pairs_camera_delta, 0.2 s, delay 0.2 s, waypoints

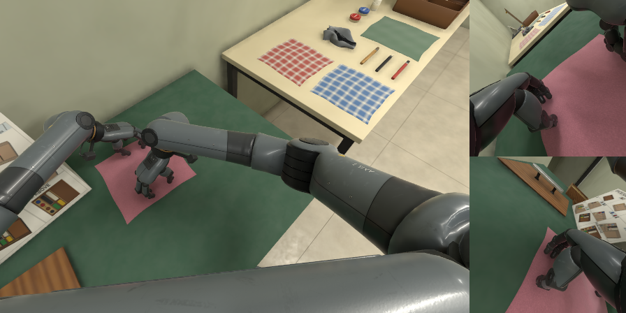R -235 94 698, -2 54 84, -77 53 -36, 49, tips 16 13 123, 26 78 124, 6 79 125, -13 41 66. L -349 -28 775, 2 50 87, -76 57 -32, 35, tips 17 -22 123, 26 -74 124, 6 -74 123, -13 -40 64. Base. Head -6 58. Camera 660, 0 -53 -85

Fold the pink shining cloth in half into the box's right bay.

R: position x=+0 y=+2 z=+3 rotation rx=-0.5 ry=-0.3 rz=+0.2 grip=-6 thumb thumb_x=+0 thumb_y=+4 thumb_z=+0 index index_x=+0 index_y=-2 index_z=+0 middle middle_x=+0 middle_y=-3 middle_z=+0 ring ring_x=+0 ring_y=+0 ring_z=+1 | L: position x=+1 y=+0 z=+3 rotation rx=+0.1 ry=+0.4 rz=-0.2 grip=+12 thumb thumb_x=+0 thumb_y=+9 thumb_z=+1 index index_x=+0 index_y=-4 index_z=+1 middle middle_x=+0 middle_y=-3 middle_z=+2 ring ring_x=+0 ring_y=+0 ring_z=+3 | base forward=+0 left=+0 turn_left=+0.0 | head pan=+0.2 tilt=+0.0
